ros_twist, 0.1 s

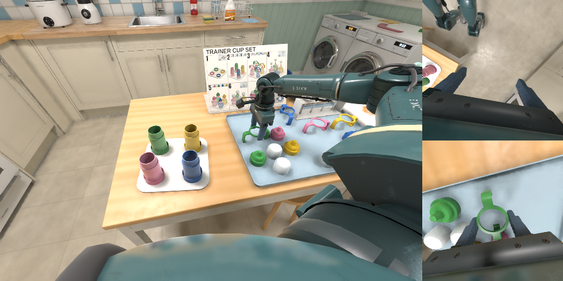R 444 -477 52, -1 0 -100, 94 -34 -1, 63. L 262 361 372, 0 0 -100, 0 100 0, 110. Base. Head -32 45. Camera 98 -43 525, 60 -37 -71, -53 -85 0

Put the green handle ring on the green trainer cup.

right_twist: {linear: {x: 0.001, y: 0.001, z: 0.032}, angular: {x: -0.04, y: 0.02, z: -0.01}}
right_gripper: {position: 0.053}
left_twist: {linear: {x: 0.000, y: 0.000, z: 0.000}, angular: {x: 0.00, y: 0.00, z: 0.00}}
left_gripper: {position: 0.110}
cmd_vel: {linear: {x: 0.000, y: 0.000}, angular: {z: 0.00}}
head: {pan: 0.00, tilt: 0.00}
